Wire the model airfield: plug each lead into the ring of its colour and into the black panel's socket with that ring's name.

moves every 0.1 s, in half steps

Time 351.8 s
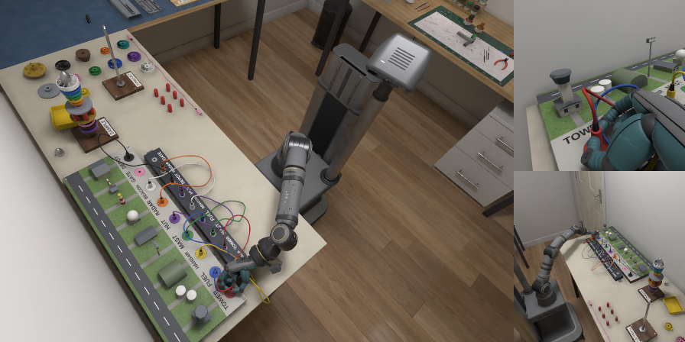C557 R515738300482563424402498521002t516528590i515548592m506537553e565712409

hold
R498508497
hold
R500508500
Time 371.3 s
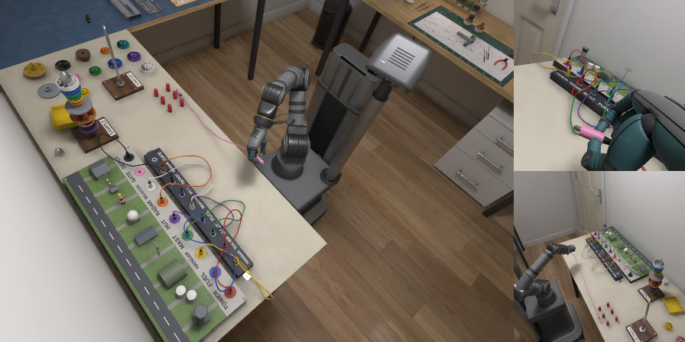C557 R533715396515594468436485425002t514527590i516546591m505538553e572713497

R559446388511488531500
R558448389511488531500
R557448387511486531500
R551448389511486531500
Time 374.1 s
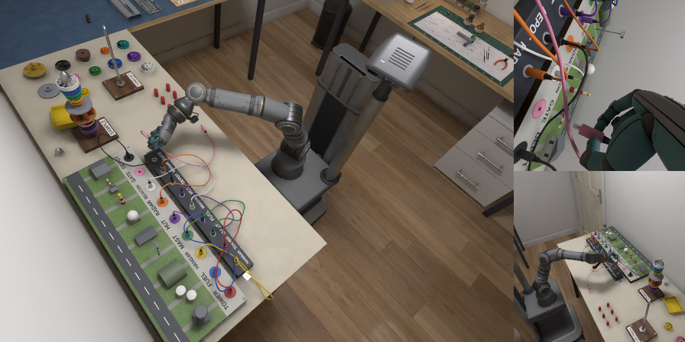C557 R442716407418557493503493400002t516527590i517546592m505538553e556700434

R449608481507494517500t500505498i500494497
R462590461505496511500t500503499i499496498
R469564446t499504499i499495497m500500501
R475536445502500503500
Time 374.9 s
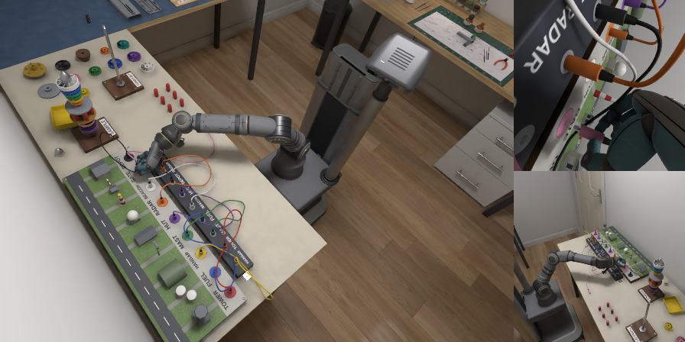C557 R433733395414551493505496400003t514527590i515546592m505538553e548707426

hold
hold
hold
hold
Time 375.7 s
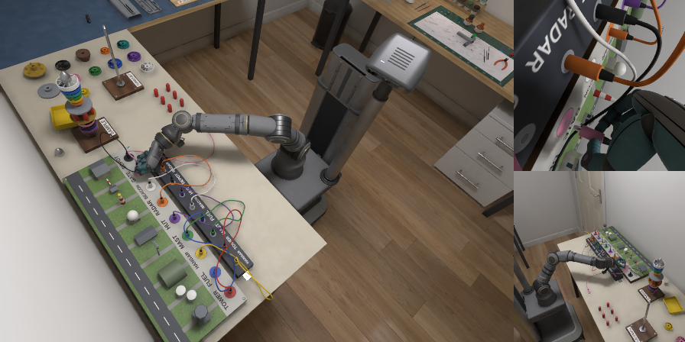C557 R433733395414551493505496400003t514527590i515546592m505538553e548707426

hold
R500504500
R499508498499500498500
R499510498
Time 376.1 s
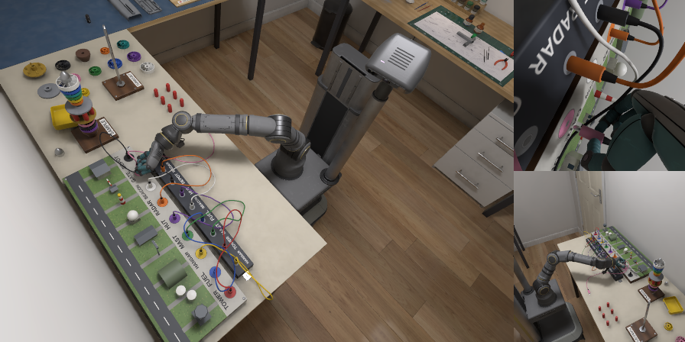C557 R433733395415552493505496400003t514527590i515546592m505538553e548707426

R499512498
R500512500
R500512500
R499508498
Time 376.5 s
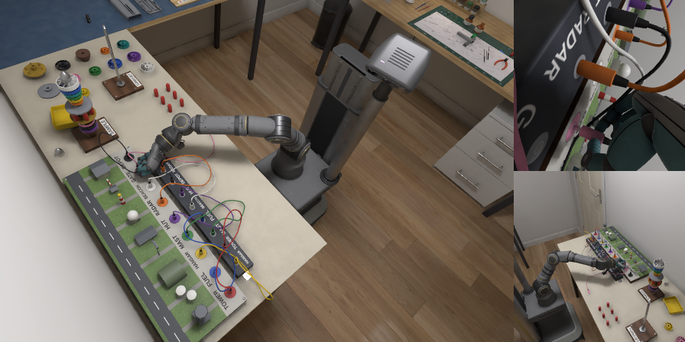C557 R433735395415552493505496400003t514527590i515546592m505538553e548707426

R499506498
hold
R500506500t501505498i501494497
Rt501506498i501493497
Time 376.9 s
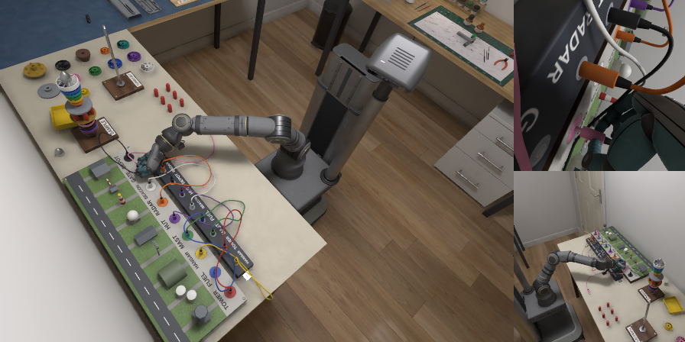C557 R433736394415552493505495400003t514527590i515546592m505538553e548707426

R501506502t502507497i502492496
R499506503t502508497m500500499
R498506504t502509497i502491495
R494506502
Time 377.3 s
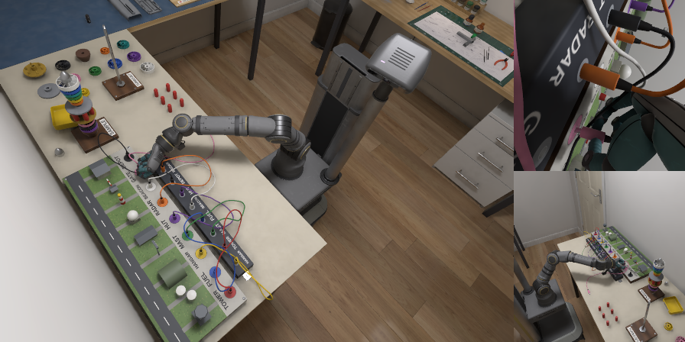C557 R433736394415552493506495400002t513528590i521546593m505538553e548707426

R491508501i498490494
R493506500i495491494
R498506501
R501506502
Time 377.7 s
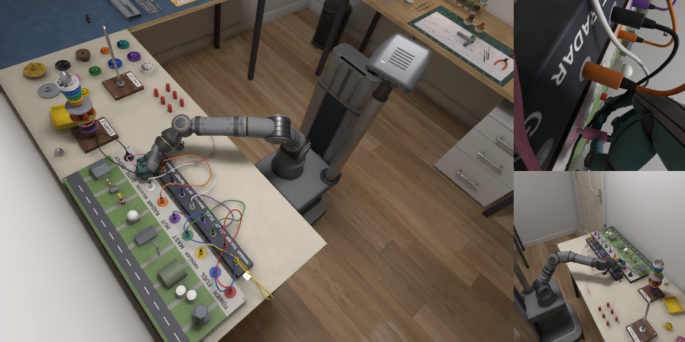C557 R433737394415552493505495400001t512529589i520546593m505538552e548708426

R503504505
R501504504
R498504504
R495504503
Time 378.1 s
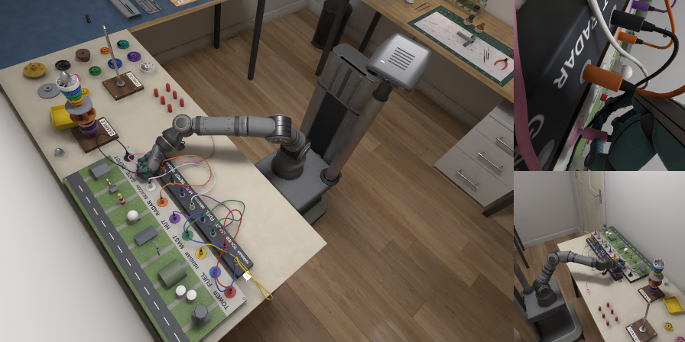C557 R433737394415552493505495400001t512529589i520546593m505538552e548707426

hold
hold
hold
R496508508t504514493i499484489m500500501
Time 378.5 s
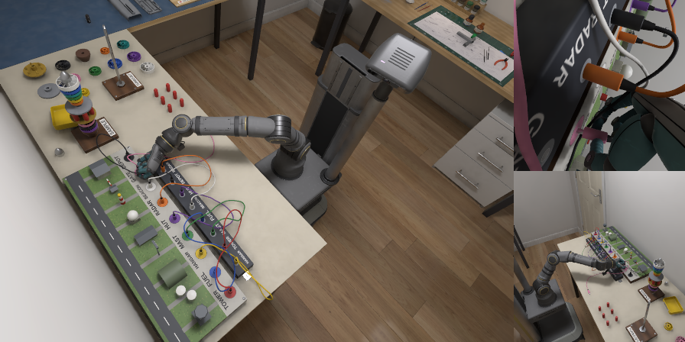C557 R433737394415552493505495400001t512529589i519546593m505538552e548707426

R495510511t506521487i501478482
R495512511t506523484i502476479
R497514507t507523485i505476479
R497516502t507523485
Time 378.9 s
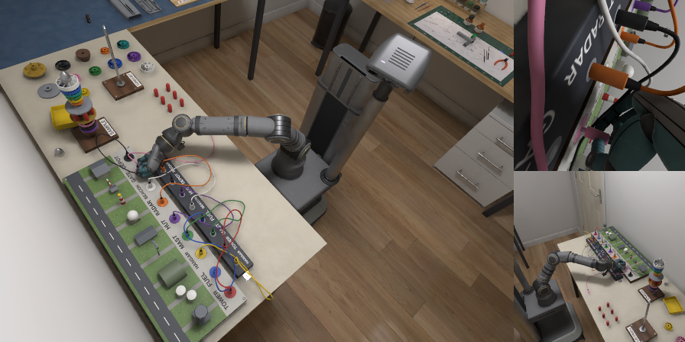C557 R433738395415552493506495400000t511529589i516546592m505538553e548707426

R494516499m500500499
R493516500t507523485
R492516506
R494518509
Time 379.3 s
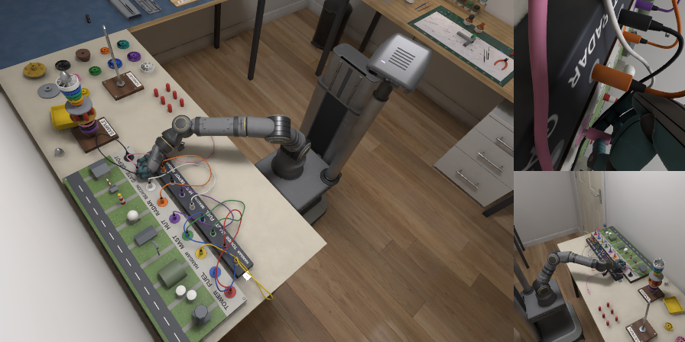C557 R433738395415552493506495400000t510530589i515546592m505538552e547708426

R496518512
R497518509
R497520507
R496520505
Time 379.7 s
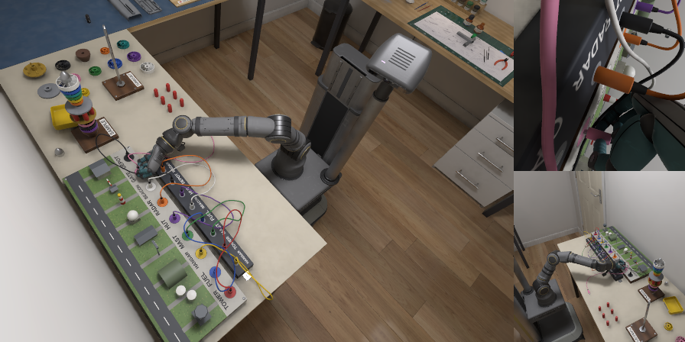C557 R433738395415551492506495400000t509530588i515547592m505538552e548707426

R493522504
hold
hold
hold
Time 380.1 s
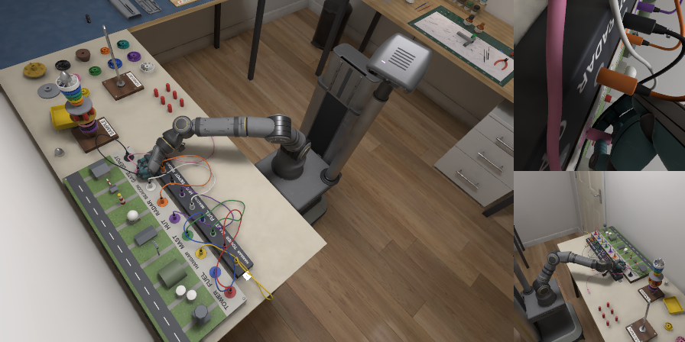C557 R433739395415552493506495400000t509530588i515547592m505538552e548707426

R493508507
R494498506t509522486i506476480
R494496506t508516491i504482486m500500502
R494498506t505503500i501497496m500500505
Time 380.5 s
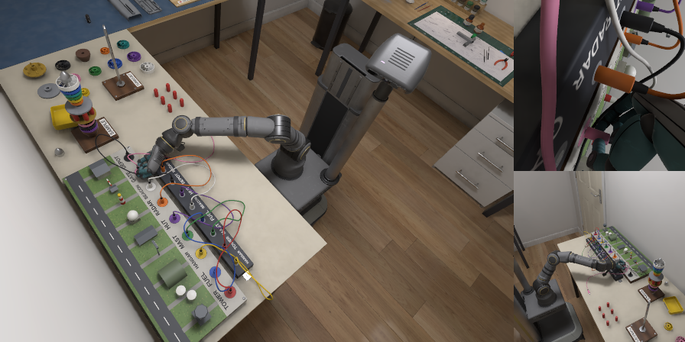C557 R433739395415552493505495400000t511530589i516547592m505538553e548707426

Rt504494501i499509499m500499508
Rt503492502i498510499m500499507
Rt502491502i498510500
Rt501496501i499505501
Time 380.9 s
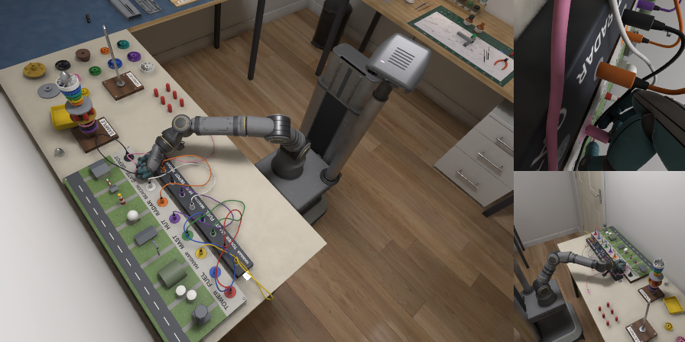C557 R433739396415552493505496400013t514522591i514558591m505536560e547707427

Rt500499500i500501500m500500503
Ri500499500
R500496500m500501503e500502493
R500492500i500499500m499501503
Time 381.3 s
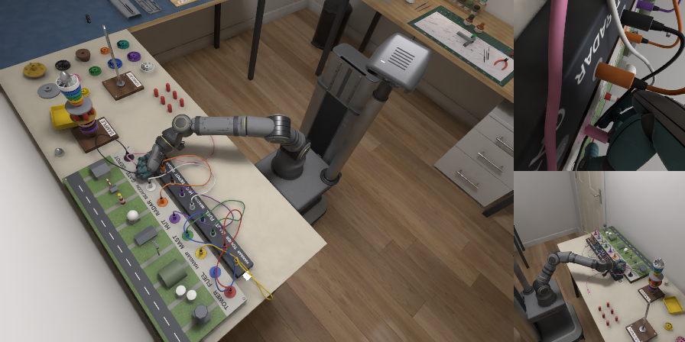C557 R433738396415552493505495400013t514522591i514557591m505536562e548707426

hold
hold
hold
Rm500500501
hold
hold
R497500499m501500500
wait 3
Rm500501500
R499500498t500502500i500498500m499500500
Rt500502499i500498499m499500499
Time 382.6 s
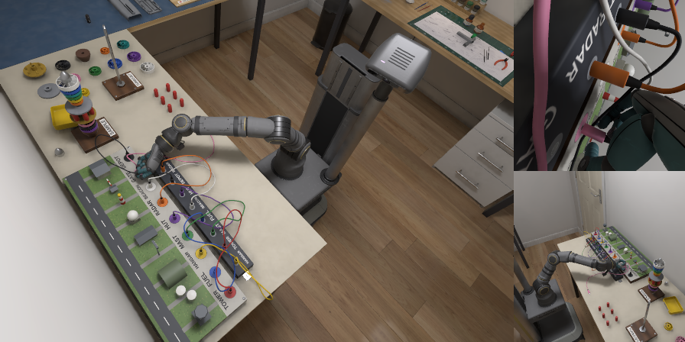C557 R433737395415552493505496400012t514522591i514557592m506537563e548708426

Rt501505498i501495498m500500497
Rt501507497i501494497m500500497
Rt500504499i500496499m500500497
Rt500504499i500497499m500500497
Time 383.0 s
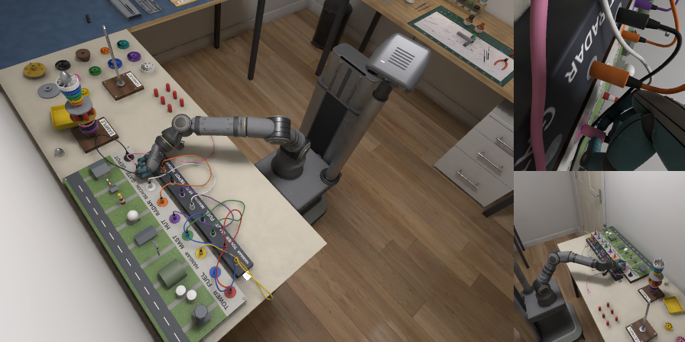C557 R433737395415552493505496400004t515528589i515551589m505537559e548708426

Rt500495502i500499503m500500503
Ri500498503
Rt500499501i500501501
Rt500505499i500498498m500500499
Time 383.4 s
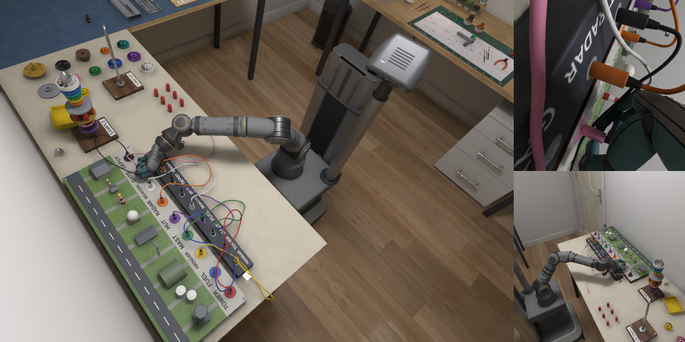C557 R433737395415552493505496400006t515524590i515550592m505537562e548708426

Rt501509497i501495496m500500497
hold
Ri501495498m500500497
Rt500505498m500500497
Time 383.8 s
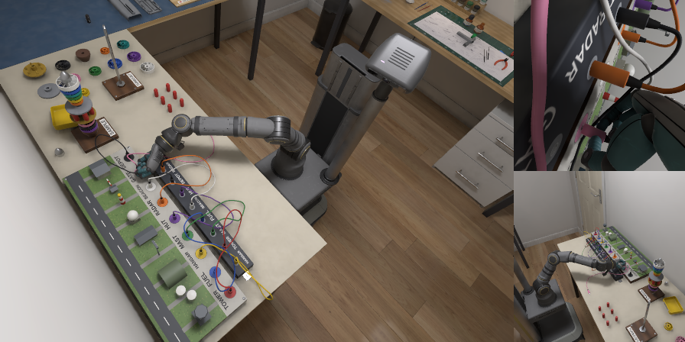C557 R433737395415552493505496400001t515529589i516549590m505537559e548708426

hold
Rt500506498i501495498m500500497
hold
hold
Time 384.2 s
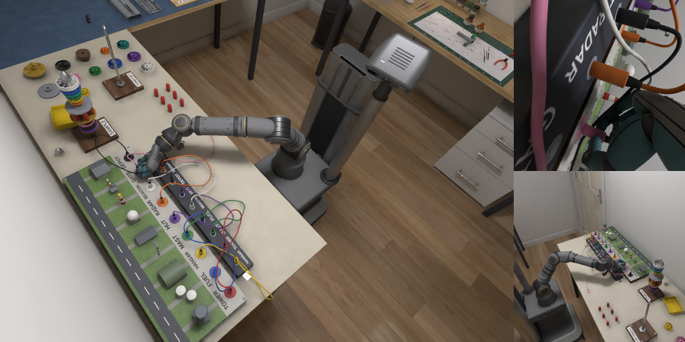C557 R433737395415552493505496400001t515529590i516549591m505537555e548708426

R498500504t501512494i502489494m500501499
R497502507t503520488i504482488
R499506506t504524484i505478484m500501499
R501510502t504524483
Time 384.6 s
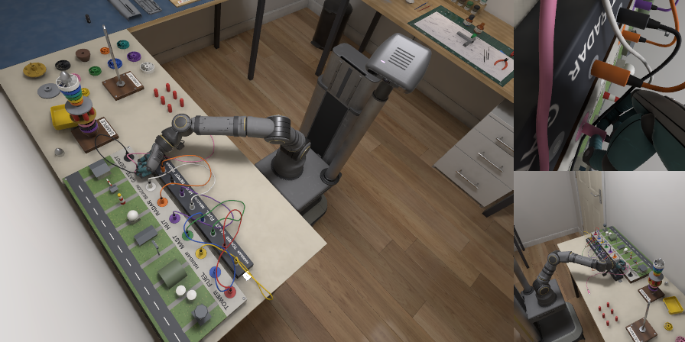C557 R433738396415552493505495400000t515531590i515549591m505538554e548708426

R501512497i506477483m500500499
R498516494i506477482
R497516495
R496518501
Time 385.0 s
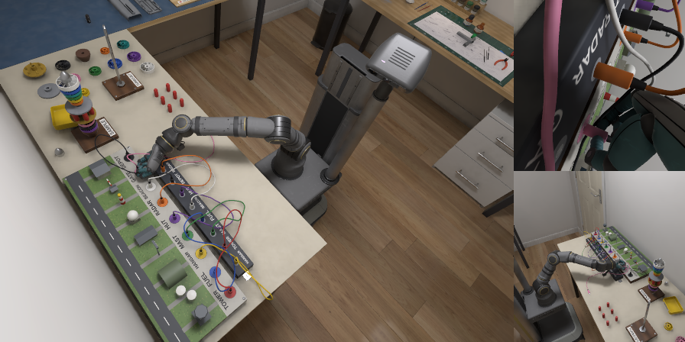C557 R433738395415551493505495400000t513531590i515549591m505538553e548708426

R497518502
R498518501
R498518501
hold
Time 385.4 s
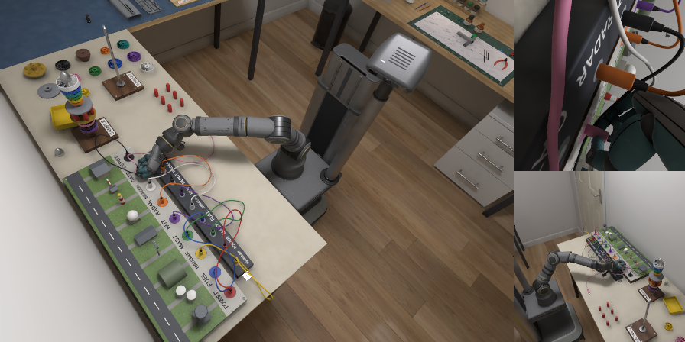C557 R433738396414551493505495400000t512532589i515549591m505538553e548707426

hold
R497514502
R498512504
R501508504
R501506502
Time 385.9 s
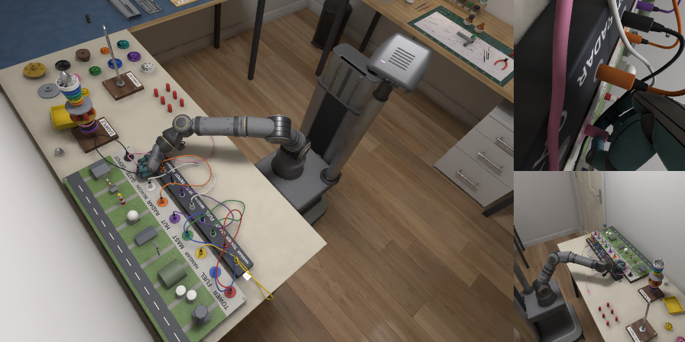C557 R433738396415552493505495400000t512532589i515549591m505538553e548707426

R500502500
R498498497
R496494498
R496490501
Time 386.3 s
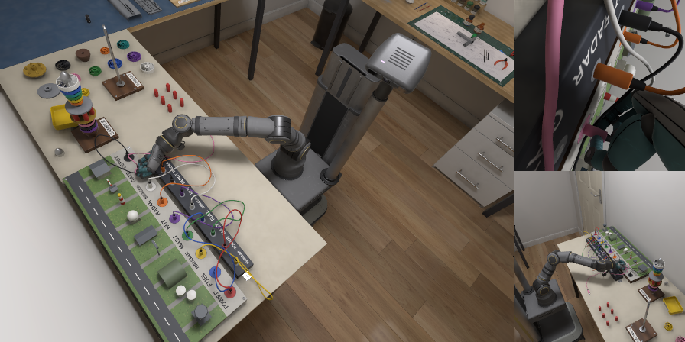C557 R433738396415552493505495400000t514531590i515549591m505538553e548707426

R496488505
R498484508
R502480506
R504476502
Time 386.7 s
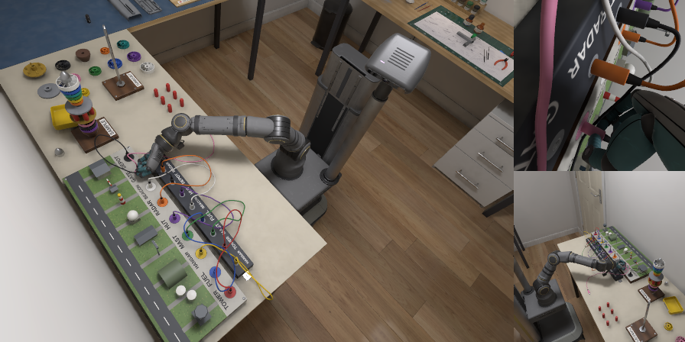C557 R433737396415552493506496400000t516531590i515549591m505538553e548708426

R503474501
R503472501
hold
R500498500
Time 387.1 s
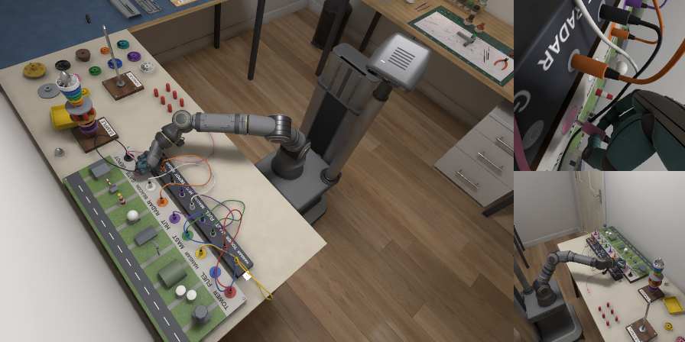C557 R433733396415552493505496400000t517531590i515548591m505538553e548707427

hold
hold
hold
hold
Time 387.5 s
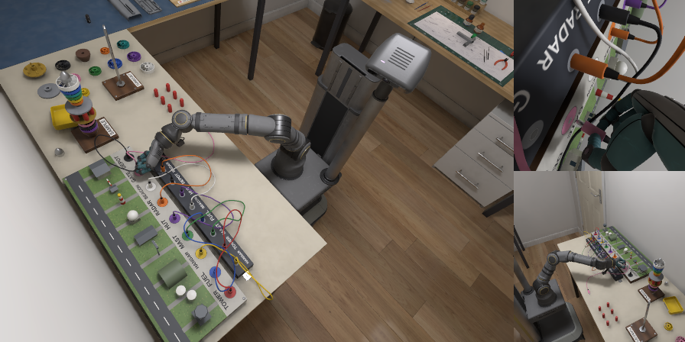C557 R433733396415552493505496400000t517531590i515548591m505538553e548707427

hold
Rt502520486i505480486m500500499
Rt501517490i504483490
Rt500515491i503485491
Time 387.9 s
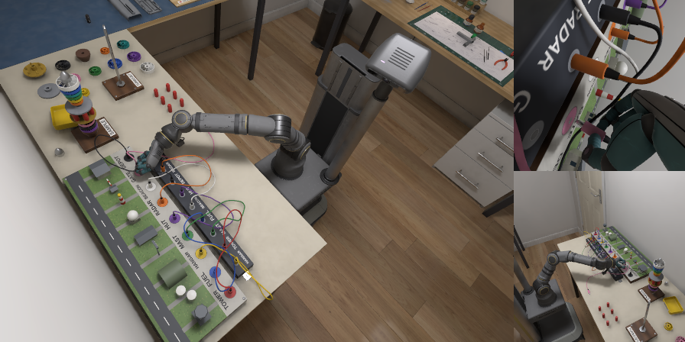C557 R433733396415552493505496400000t516531590i515549592m505538552e548707426

Rt500513493i503486492
Rt501512494i503487493
Rt501511494i503488493
hold
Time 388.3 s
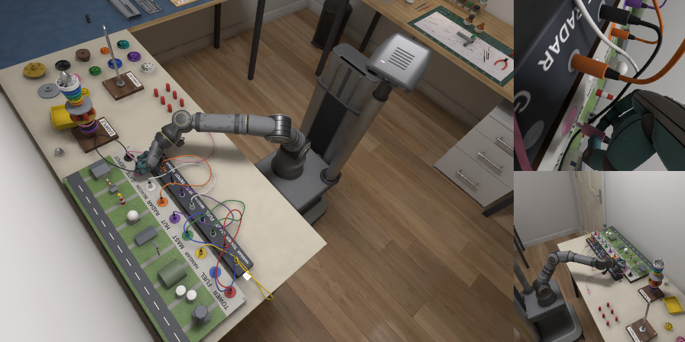C557 R433733396415552493505496400000t516530590i515549592m505538552e548707426

Rt500510495i502489494
R503498505501500504500
R505496511503500508500i502490494
R507494514503500512500t501510495
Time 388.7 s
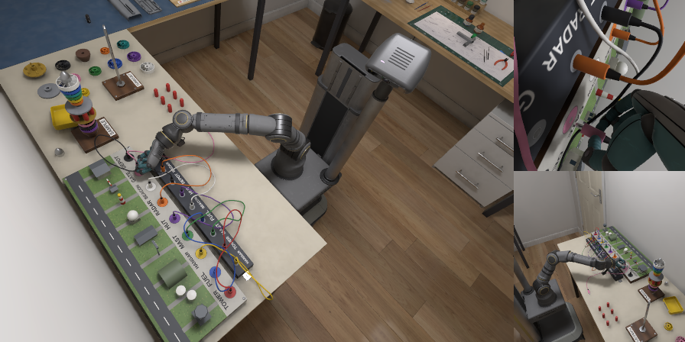C557 R433733397414550493505496400000t515530591i515549592m505538552e549706427

R508496516504500514500
R506506513505500511500
R504514509
R501514504
